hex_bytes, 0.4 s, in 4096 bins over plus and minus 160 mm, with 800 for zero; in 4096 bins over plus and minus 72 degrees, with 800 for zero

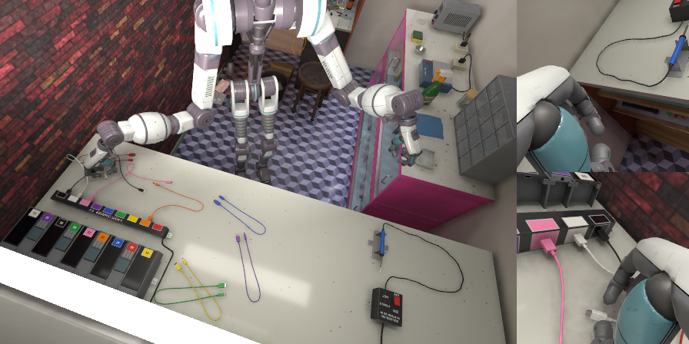R -671 1084 593, 3 99 -10, -96 0 -29, 12, tips 24 35 133, 26 82 135, 9 54 93. L 646 900 605, 1 100 0, -54 1 84, 2, tips 24 -42 133, 27 -75 135, 9 -54 93. Base. Camera 1102, 4 86 50, 100 -5 0

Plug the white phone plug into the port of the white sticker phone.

7D185591B80F7F7795E927FF8147FF8007E780980080D7FE800800800800800800FA7800800800800800800800800800800800800
